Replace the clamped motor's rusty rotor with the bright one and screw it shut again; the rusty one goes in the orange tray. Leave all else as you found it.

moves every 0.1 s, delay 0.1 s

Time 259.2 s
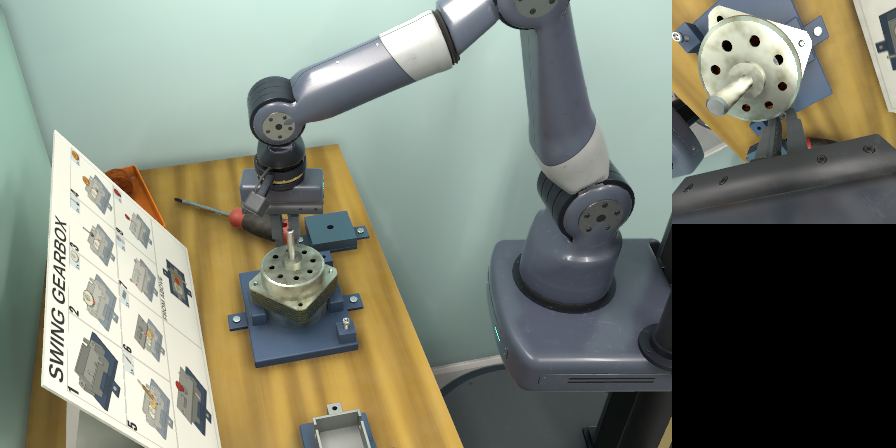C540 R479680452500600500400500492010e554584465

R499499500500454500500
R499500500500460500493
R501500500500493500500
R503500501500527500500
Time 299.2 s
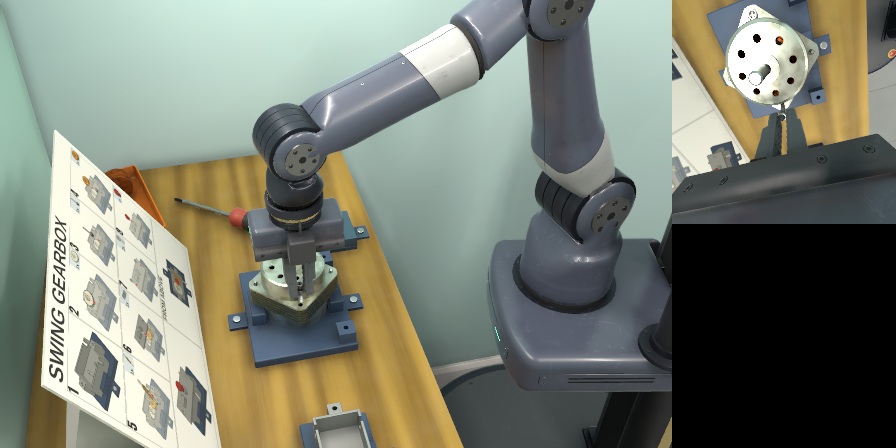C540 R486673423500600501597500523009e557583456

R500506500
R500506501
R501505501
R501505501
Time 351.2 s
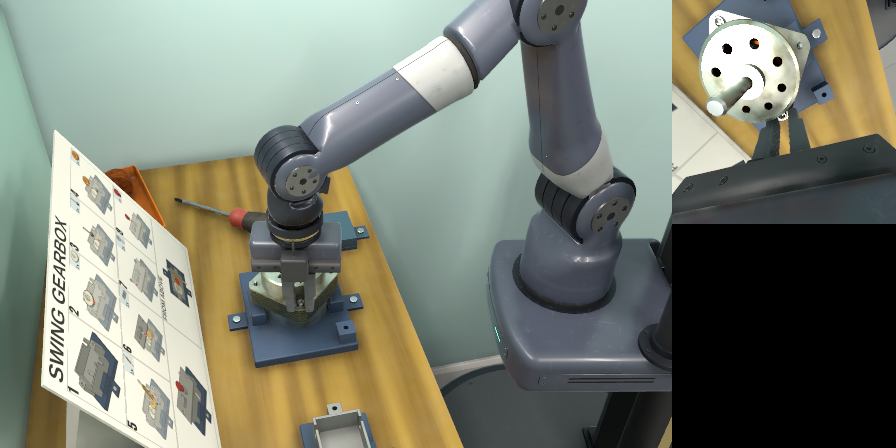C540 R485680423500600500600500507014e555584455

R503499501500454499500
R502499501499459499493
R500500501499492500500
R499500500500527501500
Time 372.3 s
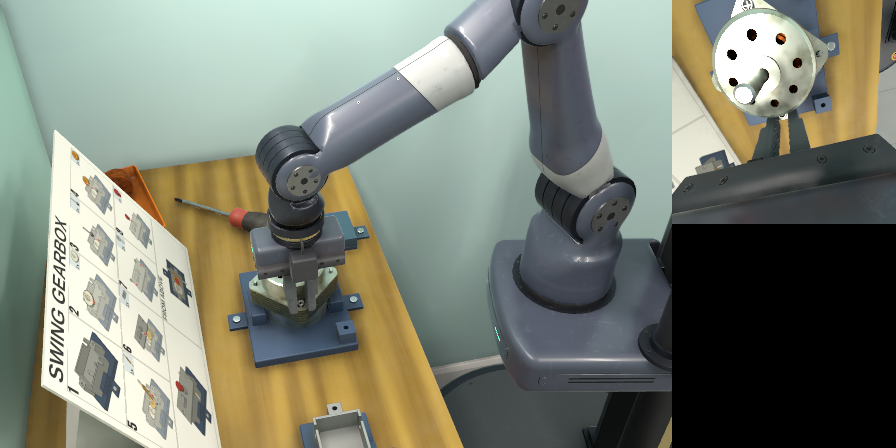C540 R486680423500600500594500534013e555584455

R502500501500474500493
R500499500500512500500
R499499500500538500500
R498499500500546501500
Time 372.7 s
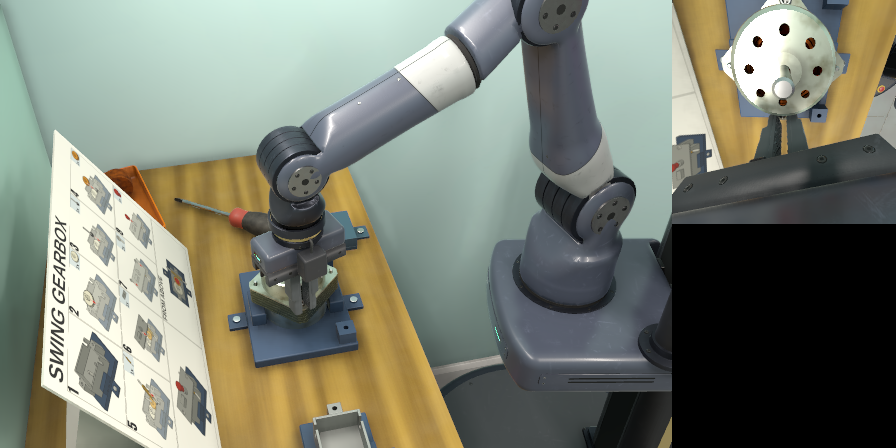C540 R486680423500600500589500546010e555584455

R498499501500546501500
R499499501500546501496
R499499501500537500500
R500499501500518500500
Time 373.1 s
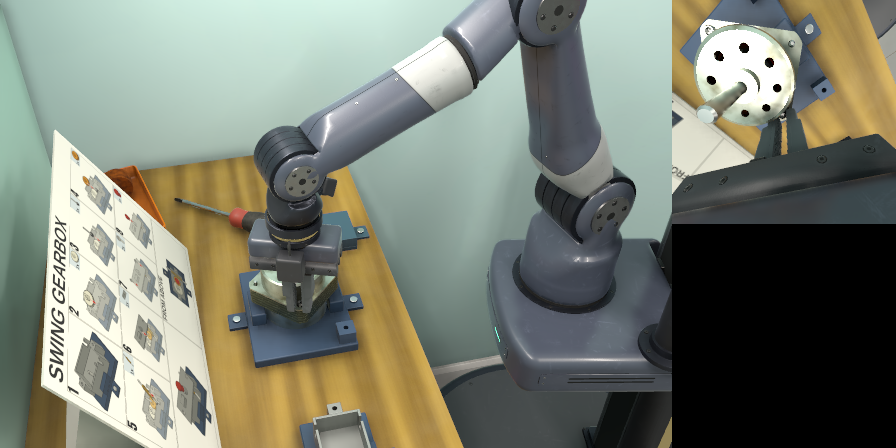C540 R485680423500600500598500480010e554585455

hold
R501499501500500500504
R501500500500500500500
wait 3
R502500500500480500510
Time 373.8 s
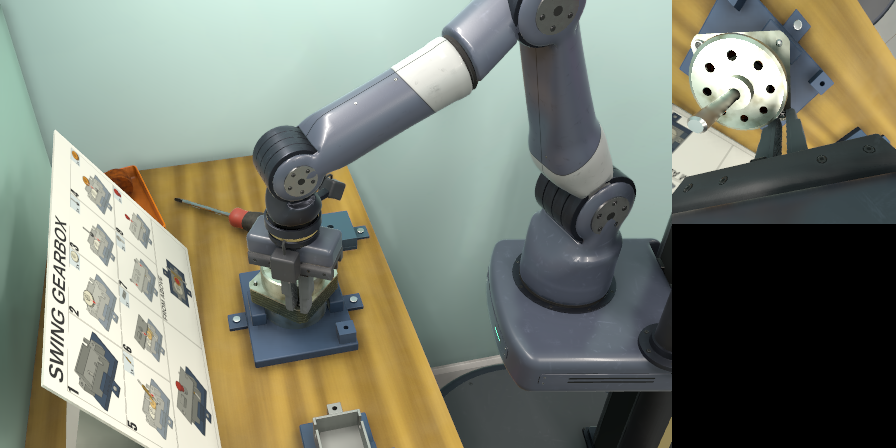C540 R485680423500600500596500471009e554585455

R503500500500461500504
R502499501500455500500
R502499502499454499500
R503499502499453499500
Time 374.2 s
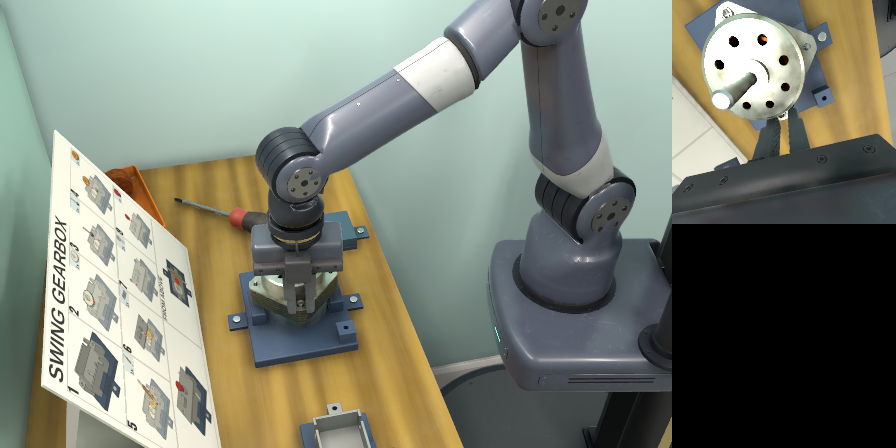C540 R485680423500600501599500516013e555584455

R502499502500460500493
R501499501500492500500
R499499500500527500500
R499499500500543501500
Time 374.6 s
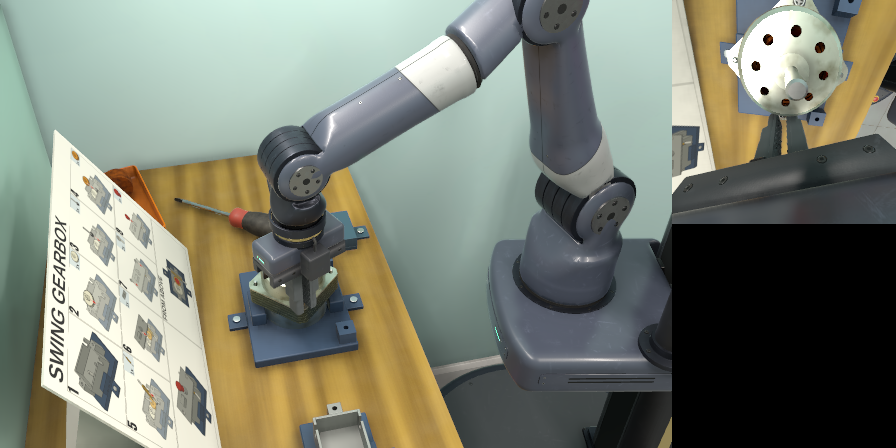C540 R486680423500600500581500558010e555584455

R498500500500548501500
R499500501500547500500
R499500501500541500510
R501500501500508500504
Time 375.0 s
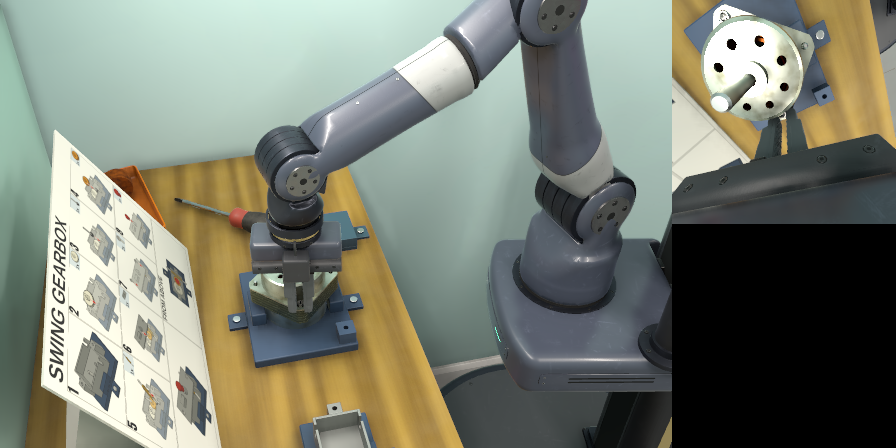C540 R485680423500600500600500495010e555584455

R502500501500473500500
R502499501500456500500
R503499501500453500500
R503499501500454500500
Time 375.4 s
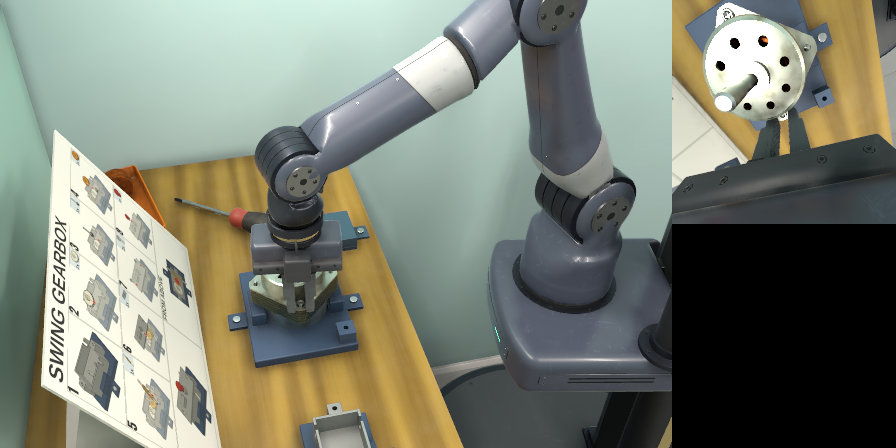C540 R485680423500600500599500516014e555584455

R502499501500460500493
R500499501500493500500
R499499500500527500500
R498500500500543500500
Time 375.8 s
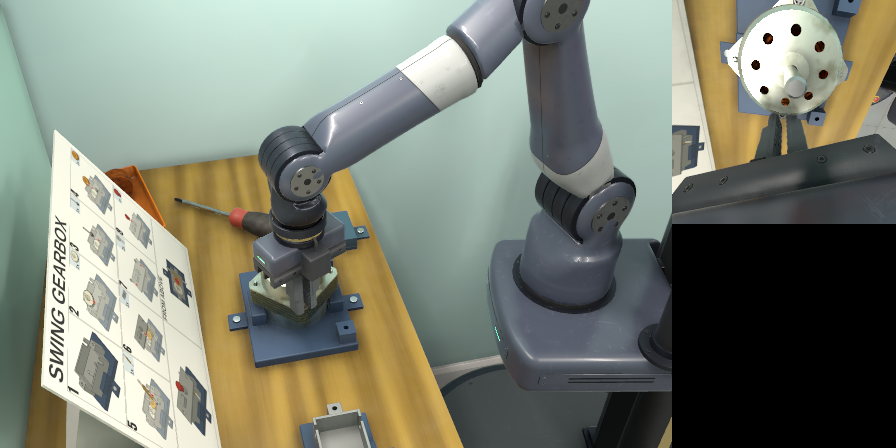C540 R486680423500600500582500558009e555584455

R498500501500547500497
R498500501500548501500
R499500501500544501500
R500500501500527500500
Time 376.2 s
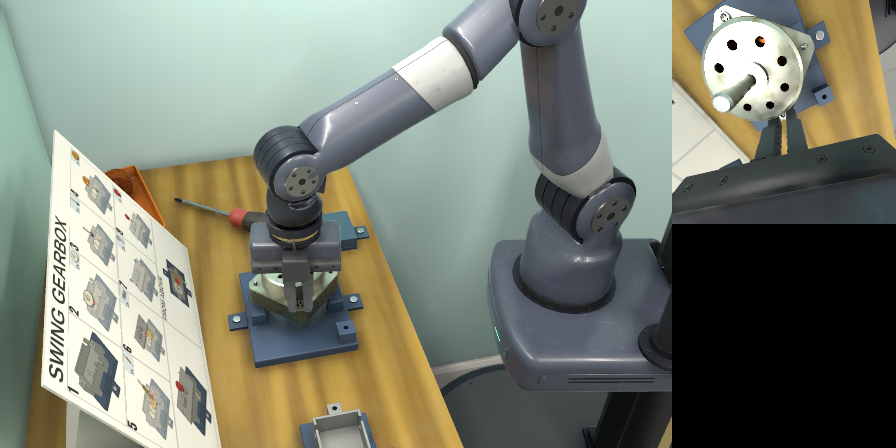C540 R485680423500600500600500495010e554585455

hold
hold
hold
R502500501500481500504
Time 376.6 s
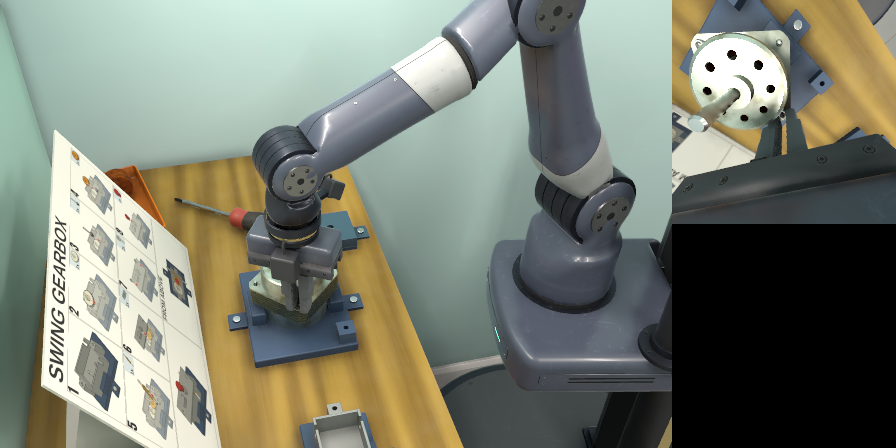C540 R485680423500600500596500471009e554585455

R503500501500461500500
R503500500500454500500
R502499501499453500500
R502499502499453499500
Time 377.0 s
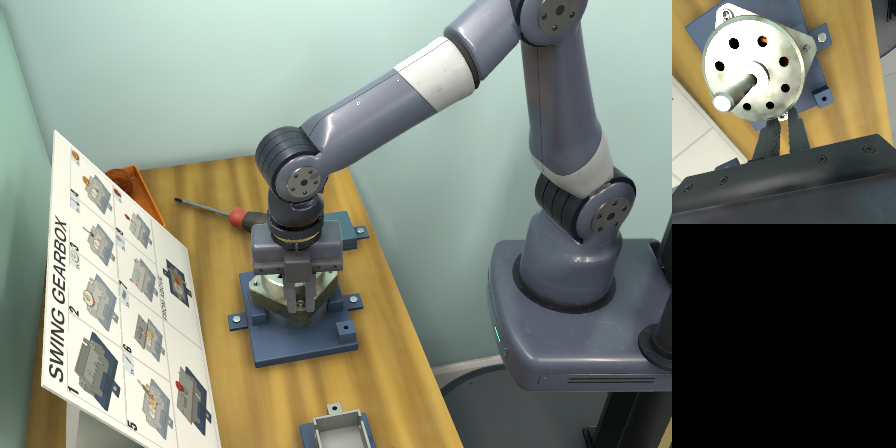C540 R485680423500600501599500516013e555584455

R502499502500460499493
R501499500500493500500
R500499500500528501500
R499499500500543501500
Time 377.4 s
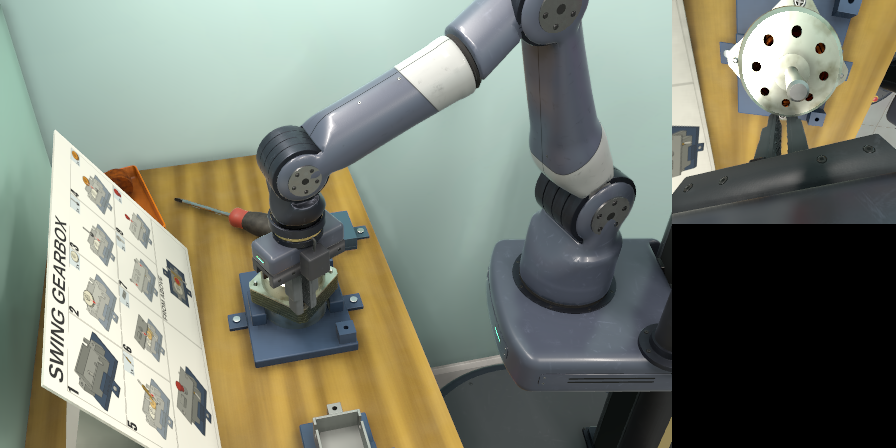C540 R486680423500600500581500558010e555584455

R498499500500547500500
R498499501500547500500
R499499501500544501500
R500499501500528501500
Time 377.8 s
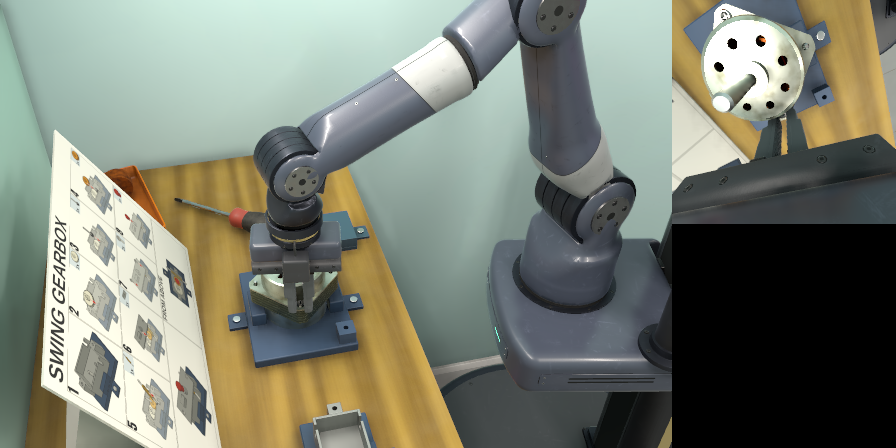C540 R485680423500600500600500496010e554585455

R501499501500510500500
R501499501
R501499501500500500504
R501499501500496500510
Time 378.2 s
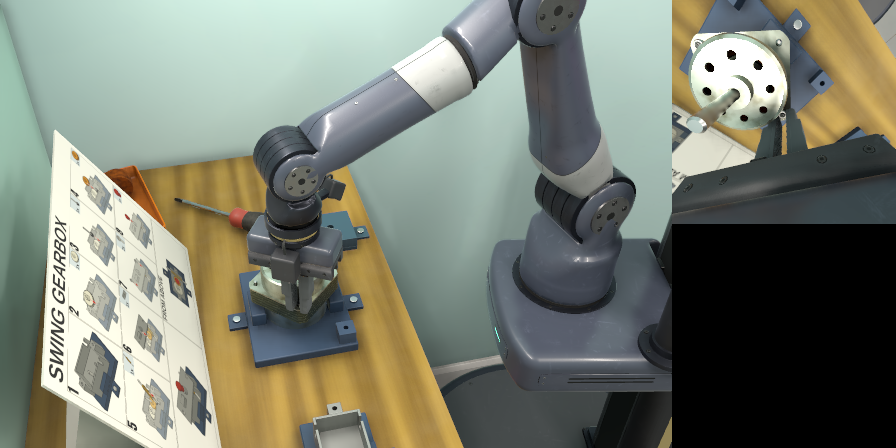C540 R485680423500600500596500471009e554585455

R502499501500480500504
R501500502500463500500
R502500501500455499500
R503500501500453499500
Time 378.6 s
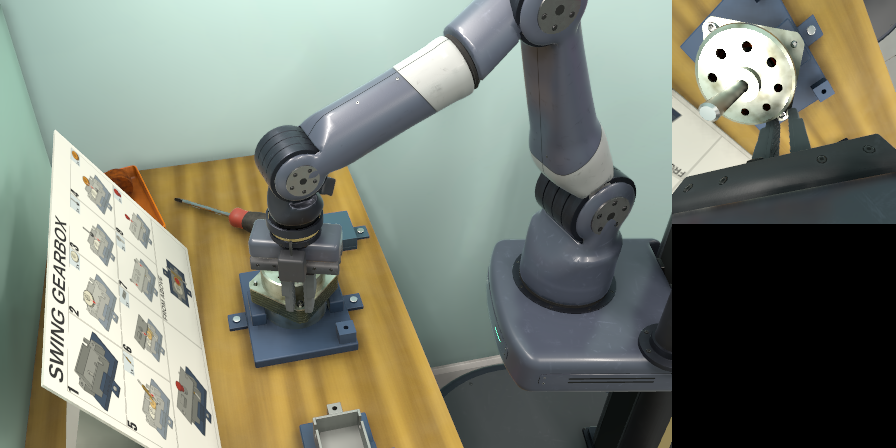C540 R485680423500600500600500499013e555584455

R503499501500454500500
R502499501499461500493
R501499501500493500500
R499499500500526500500
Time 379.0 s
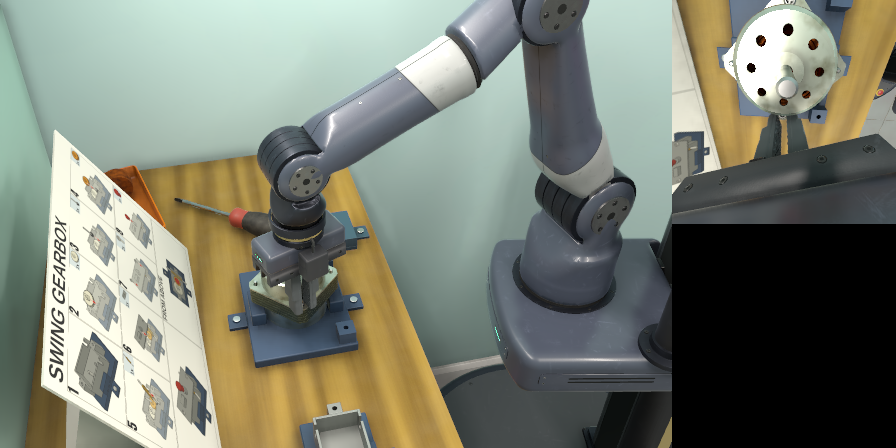C540 R486680423500600500580500560010e555584455

R498500500500544500500
R498500501500547501500
R498500501500546501500
R499500501500541500510
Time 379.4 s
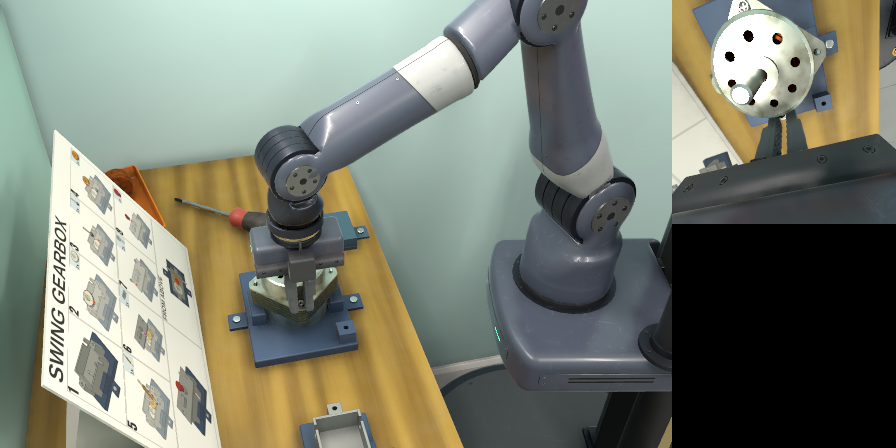C540 R485680423500600500599500513009e555584455

R501500501500508500504
R502500500500473500500
R503500500500457500500
R503500501500454500500
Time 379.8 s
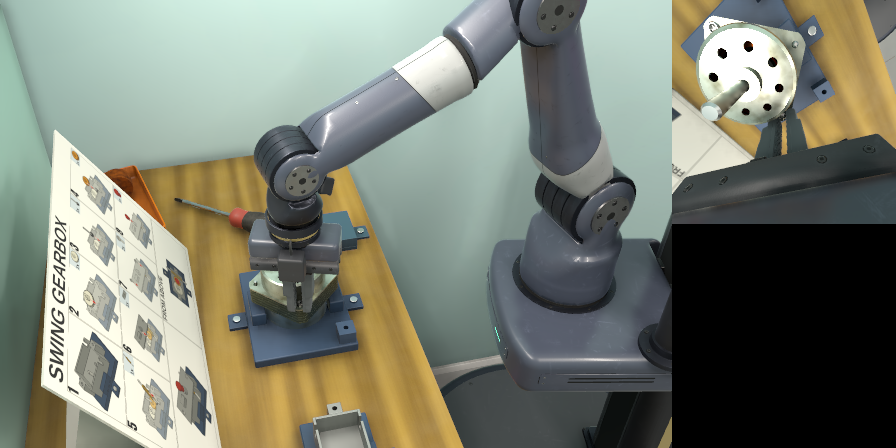C540 R485680423500600500600500499009e555584455

R503499502500453500500
R502499502500460499493
R500499501500492500500
R499499500500527500500
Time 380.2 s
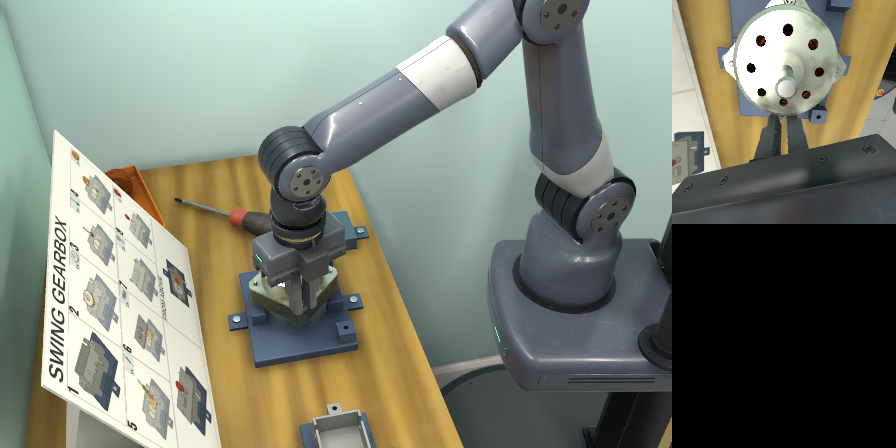C540 R486680423500600501580500561010e555584455

R499499500500544500500
R498499500500546501497
R499500501500547501500
R499500501500544501500
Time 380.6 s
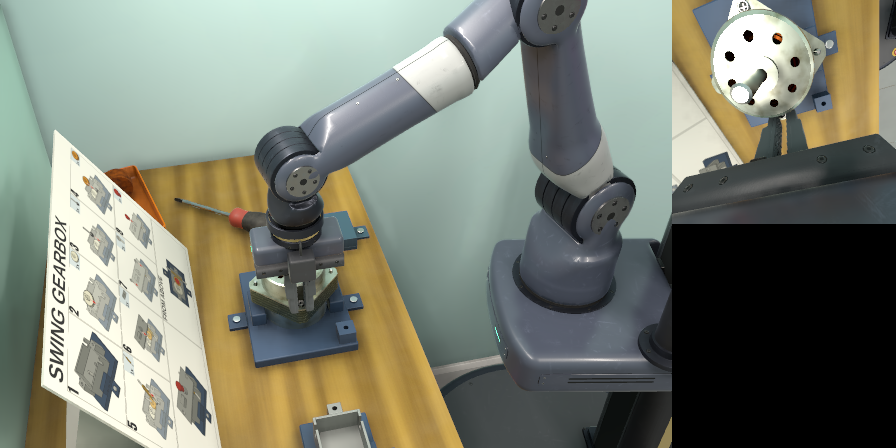C540 R485680423500600500599500513010e555584455

R500500501500528500500
R501500501500510500497
R501500501500502500497
hold
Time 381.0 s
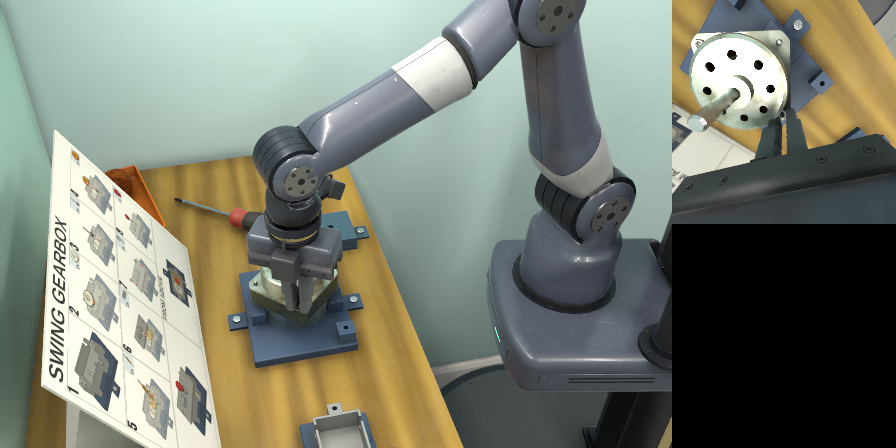C540 R485680423500600500596500471009e554585455

R501500501500496500505
R502500501500480500500
R503500501500463499500
R502499500499455499500
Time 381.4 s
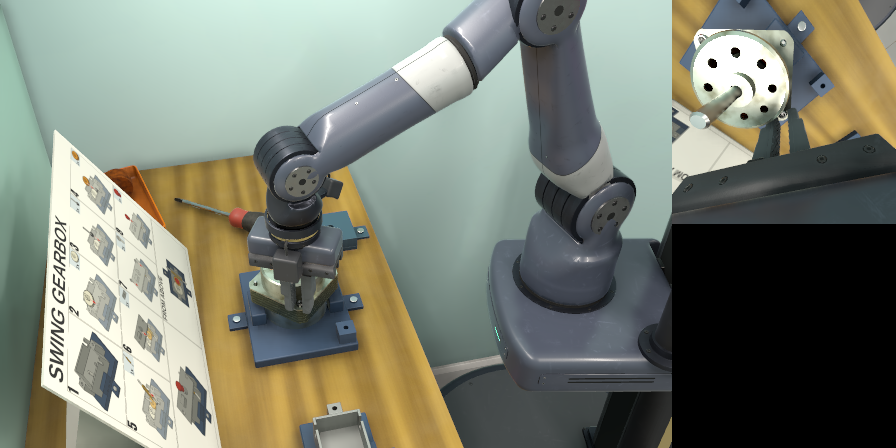C540 R485680423500600500599500483014e554585455

R502499501499454500500
R503499502500453500500
R503499502500460500492
R500499500500492500500
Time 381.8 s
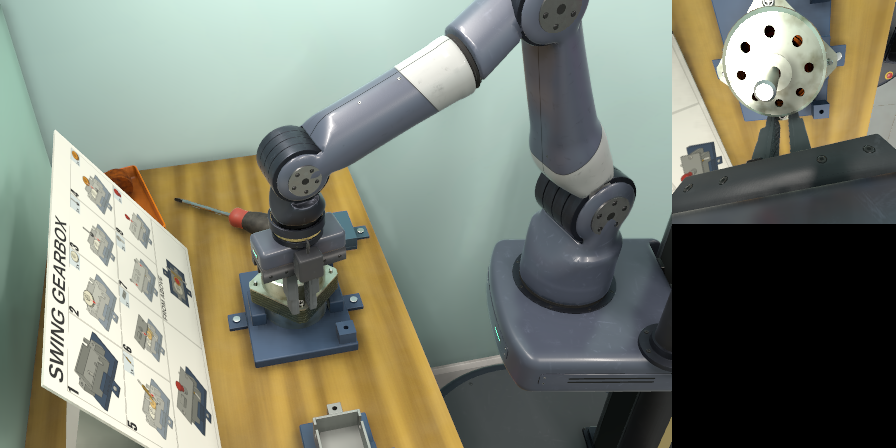C540 R486680423500600500587500549014e555584455

R499499500500527500500
R499499500500544500500
R498500500500547501500
R498500501500547501500
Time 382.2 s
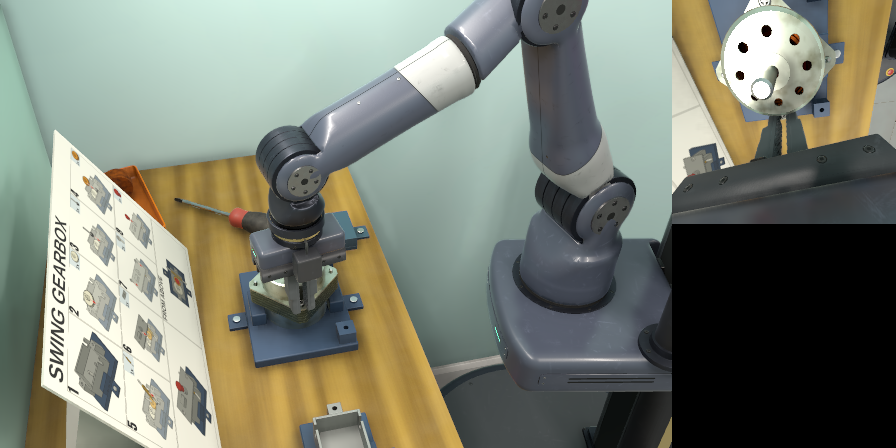C540 R486680423500600500595500530009e555584455

R499500501500544500500
R500500501500527500500
R501500501500510500504
hold
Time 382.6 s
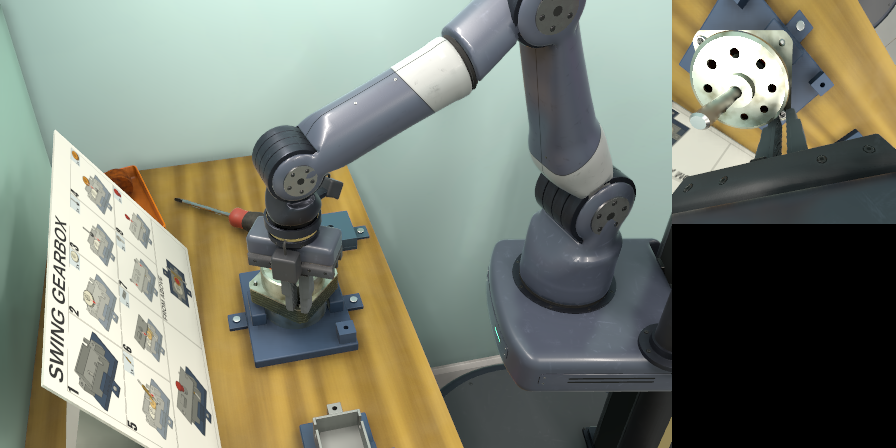C540 R485680423500600500596500473009e554585455

hold
hold
hold
R502500501500481500510
R503500501500461500504
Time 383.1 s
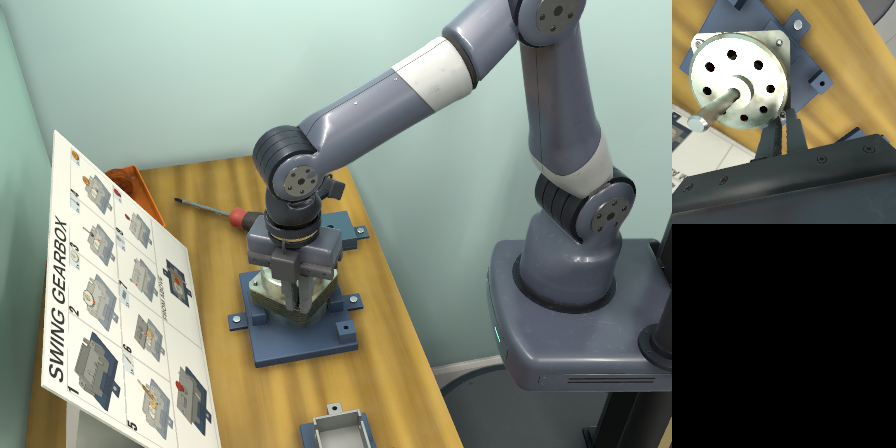C540 R485680423500600500597500474013e554585455

R502499501500453500500
R502499501500454499500
R502499501500453499500
R502499501499460500493
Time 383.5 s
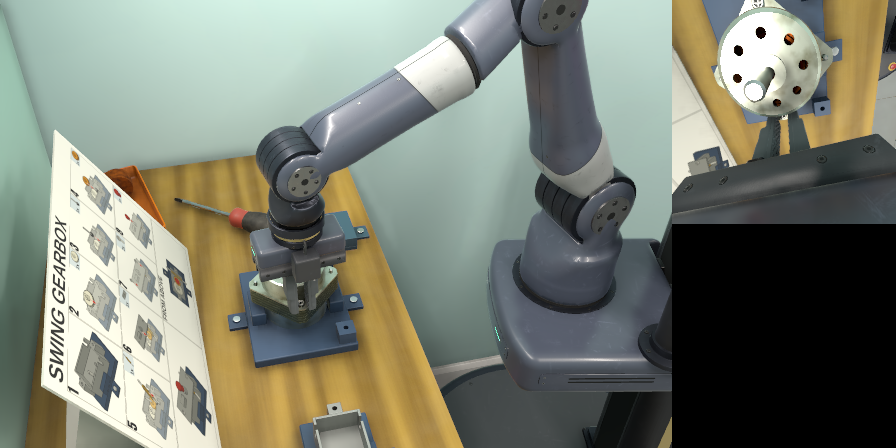C540 R486680423500600501591500542013e555584455

R501499501499493500500
R499499500500527500500
R499500500500543500500
R498500500500547501500
